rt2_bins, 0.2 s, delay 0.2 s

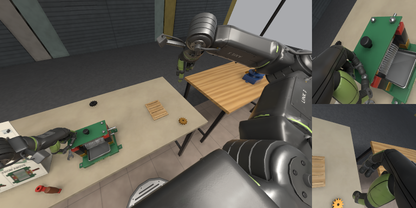R 415 -334 1156, 1 1 -100, 82 -57 1, 38, tips 15 21 124, 23 74 125, 6 73 125, -10 40 66, -21 39 59. L 432 212 954, 0 0 -100, -80 59 1, 2, tips 18 -34 106, 19 -57 108, 6 -45 63, -10 -42 56, -22 -41 51. Base. Head -28 47. Camera 93 -38 1423, 60 -32 -73, -47 -88 0

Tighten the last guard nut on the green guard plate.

0 128 128 128 128 128 128 154 128 128 128 128 128 128 128 128 128 128 128 128 128 128 128 128 128 128 129 128 126 218 127 133 129 127 122 127 128 129 130 128 128 129 128 128 128 128 128 128 128 128
